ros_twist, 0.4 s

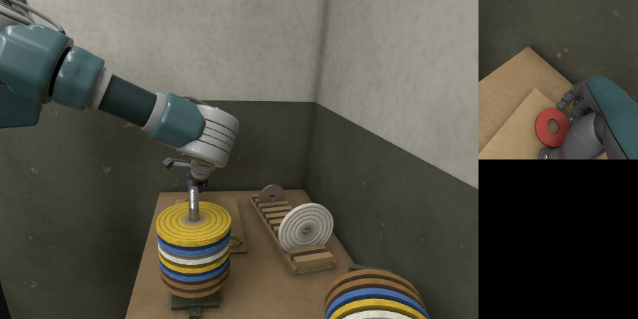R 472 147 23, -6 1 -100, 26 97 0, 40, tips 15 9 125, 15 84 126, 6 43 74, -10 40 66, -22 39 59. Base. Camera 135 -718 527, 48 80 -36, 86 -50 4

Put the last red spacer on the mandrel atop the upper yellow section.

twist: {linear: {x: 0.000, y: -0.001, z: -0.006}, angular: {x: 0.00, y: 0.00, z: 0.00}}
gripper: {position: 0.020}
thumb: {thumb_x: 0.003, thumb_y: 0.039, thumb_z: -0.003}
index: {index_x: 0.003, index_y: -0.040, index_z: -0.001}
middle: {middle_x: 0.002, middle_y: 0.001, middle_z: -0.006}
ring: {ring_x: 0.000, ring_y: 0.000, ring_z: -0.008}
little: {little_x: 0.002, little_y: 0.000, little_z: -0.005}
cmd_vel: {linear: {x: 0.000, y: 0.000}, angular: {z: 0.000}}
